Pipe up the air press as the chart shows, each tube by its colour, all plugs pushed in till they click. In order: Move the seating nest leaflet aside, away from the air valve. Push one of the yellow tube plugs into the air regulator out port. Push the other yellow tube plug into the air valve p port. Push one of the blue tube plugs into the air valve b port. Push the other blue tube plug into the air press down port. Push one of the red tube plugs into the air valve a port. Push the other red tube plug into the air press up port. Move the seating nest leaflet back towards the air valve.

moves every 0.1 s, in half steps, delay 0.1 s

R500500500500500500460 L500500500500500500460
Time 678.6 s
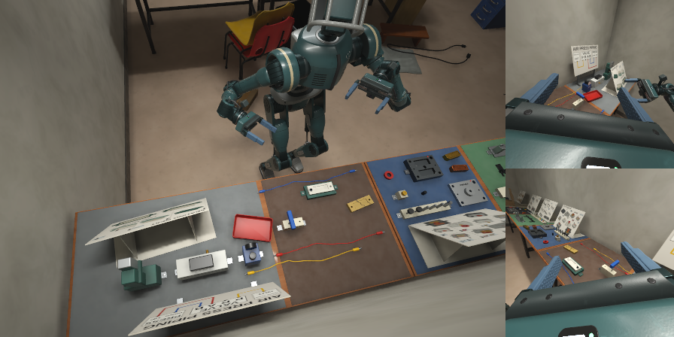C563 R528734401583507445452461421110e487770494 L607694412438507422422511562110e686749469

R504514496502500502460 L512506494504500498460
R512538490504500504460 L534516486510498494460
R520562486514502512460 L546524480520494488460
R524580482528504524460 L546528480534490480462
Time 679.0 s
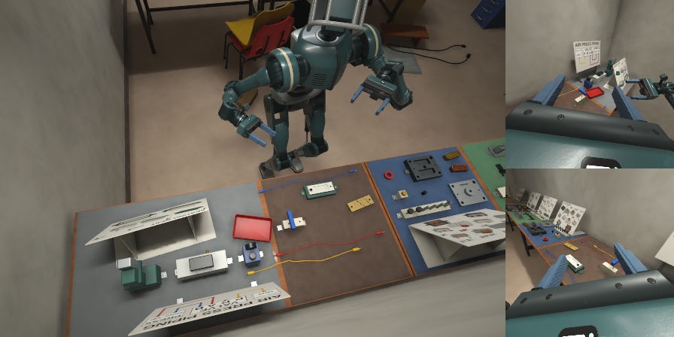C563 R530739399583511445452462420082e488771494 L612696410440513421422510562084e688748471

R524592482536504534460 L542528484544488474500
R522596484540504536463 L542528486548486470500
R524594488540504536500 L544528486548486472500
R526592492538504536500 L546528488546486472500
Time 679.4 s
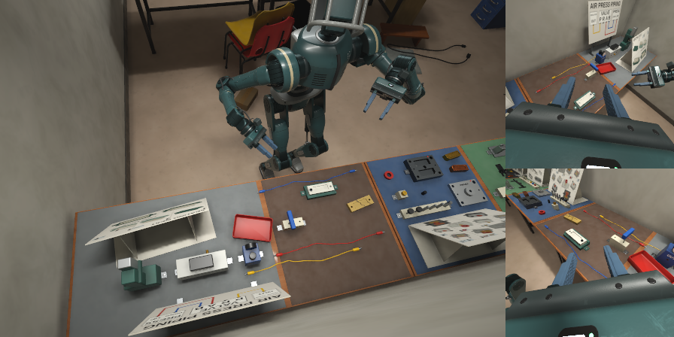C563 R535759396575544451458475413046e479762492 L621702406453549427418507557051e693734468

R526590500538504536500 L546526492546486472500
R526590508540504536500 L544524494546488472500e496424486
R528590516540504534500 L544524494548488472500e502410498
R530586520538504532500 L546522496548486472500e500404504
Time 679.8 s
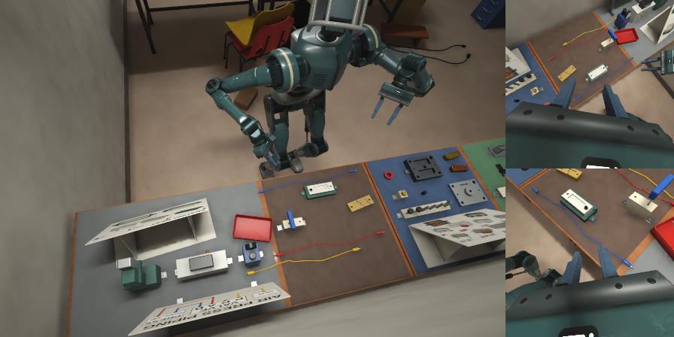C563 R542782397556578470460493408032e466749473 L632709404476583450414506551051e692713464

R528576522526504524500 L548522498546488472500e490410502
R524564518512502512500 L548522500546488474500e482418502
R518540510 L550520500534490496500e500448514
R508516504500500500500 L552522500518492528500e536496538
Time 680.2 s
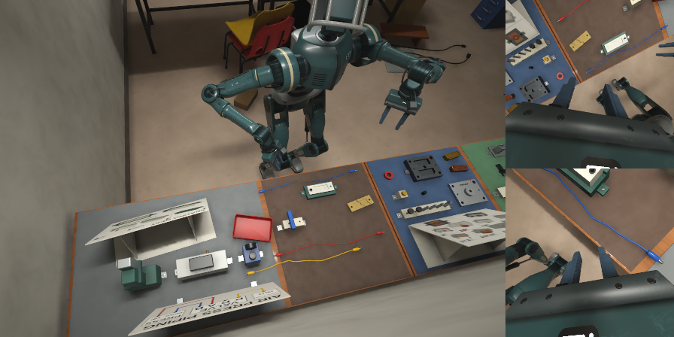C563 R547795401546587480460500409032e465745462 L641713404493597475411506546051e690698465

R504502502 L558524500508492548500e556534552
L558524502506492556500
L556522506506492556500
L558522510504492554500
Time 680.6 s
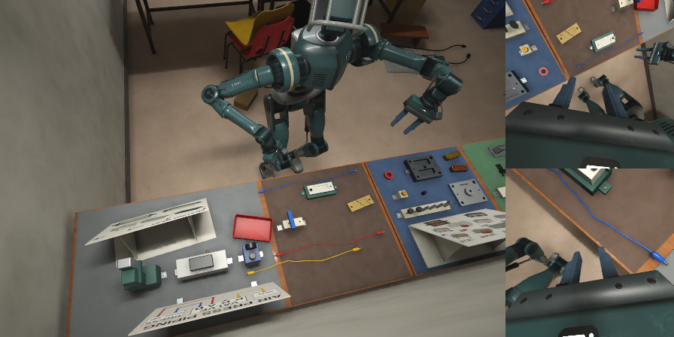C563 R547796401546587480459500409032e465745461 L655719404456588482414466539051e702706476

L560522512502494540500
L560522510502498518500
L542516506
L518508502500500500500
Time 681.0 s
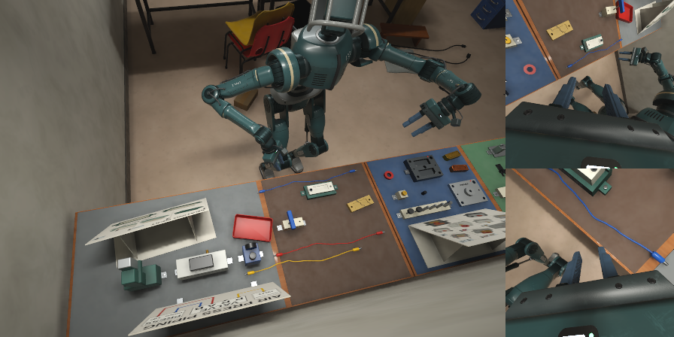C563 R547796401546587480460500409032e465745461 L667723406441579482421450536051e706713482

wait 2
L500500500
hold
B501498498
B502495496
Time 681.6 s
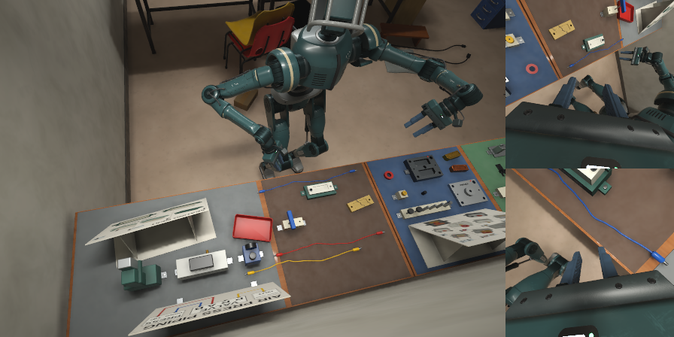C563 R547796401546587480459500409032e465745461 L668723406441579482421450536051e707714483

B504492494
B505490492
B505488490
B506486489
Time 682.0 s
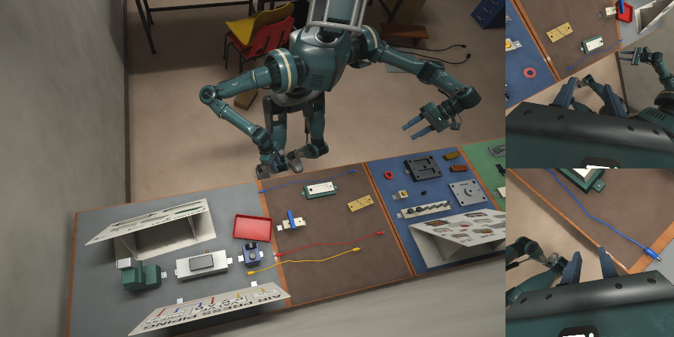C563 R543796399545587479458500409032e463745460 L664723402441579483422450537051e704714478

B507484487
B509482485
B510479483
B510477482
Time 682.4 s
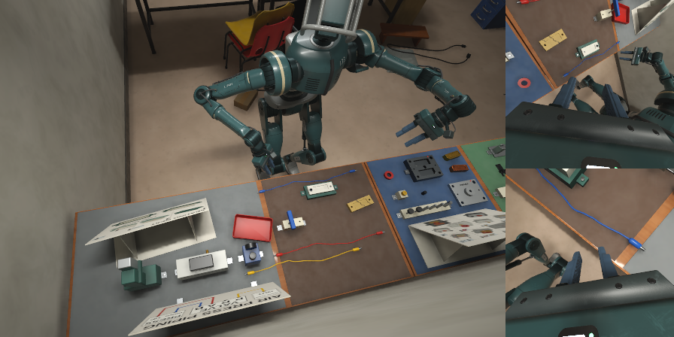C563 R534796395545587477454500411032e456745459 L655723393440579485423450540051e698714468

B510476480
B511474479
B513472477
B514470476
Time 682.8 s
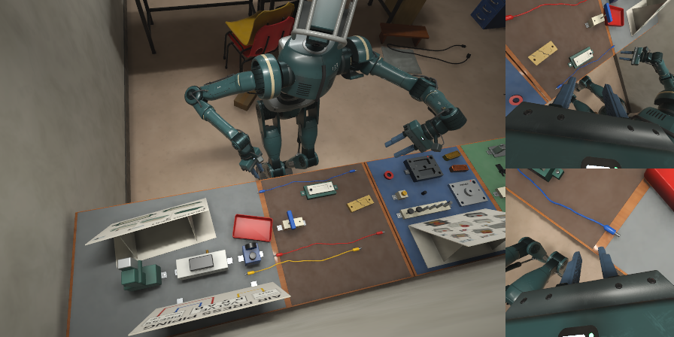C563 R520796389543587474449500414032e446745458 L640723380440579489426450545051e688714452

B514468475
B514467474
B515466472
B515465471
